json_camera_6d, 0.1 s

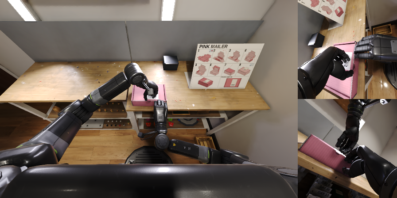R 47 41 621, 0 -36 93, 0 -93 -36, 21, tips 15 29 124, 21 65 125, 4 65 125, -13 65 122, -27 67 109. L 5 -10 608, -14 63 76, -81 37 -45, 35, tips 15 -21 125, 22 -70 125, 4 -73 125, -12 -73 122, -28 -75 109. Base. Head 0 54. Camera 586, 0 -56 -83
{"right": {"position": [0.047, 0.041, 0.621], "rotation": [-1.000, -0.006, 0.002, 0.005, -0.933, -0.359], "gripper": 0.021, "thumb": [0.015, 0.029, 0.124], "index": [0.021, 0.065, 0.125], "middle": [0.004, 0.065, 0.125], "ring": [-0.013, 0.065, 0.122], "little": [-0.027, 0.067, 0.109]}, "left": {"position": [0.005, -0.010, 0.608], "rotation": [0.566, 0.681, -0.465, -0.813, 0.367, -0.451], "gripper": 0.035, "thumb": [0.015, -0.021, 0.125], "index": [0.022, -0.070, 0.125], "middle": [0.004, -0.073, 0.125], "ring": [-0.012, -0.073, 0.122], "little": [-0.028, -0.075, 0.109]}, "base": [0.000, 0.000, 0.000], "head": [-0.002, 0.944]}

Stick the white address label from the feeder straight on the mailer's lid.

{"right": {"position": [0.060, 0.043, 0.606], "rotation": [-1.000, 0.009, -0.009, -0.005, -0.931, -0.366], "gripper": 0.031, "thumb": [0.015, 0.024, 0.124], "index": [0.021, 0.070, 0.125], "middle": [0.004, 0.071, 0.125], "ring": [-0.013, 0.070, 0.122], "little": [-0.027, 0.072, 0.109]}, "left": {"position": [-0.017, -0.030, 0.586], "rotation": [0.587, 0.671, -0.452, -0.805, 0.427, -0.412], "gripper": 0.044, "thumb": [0.015, -0.016, 0.125], "index": [0.021, -0.077, 0.125], "middle": [0.004, -0.078, 0.125], "ring": [-0.012, -0.078, 0.122], "little": [-0.028, -0.080, 0.109]}, "base": [0.000, 0.000, 0.000], "head": [-0.001, 0.944]}
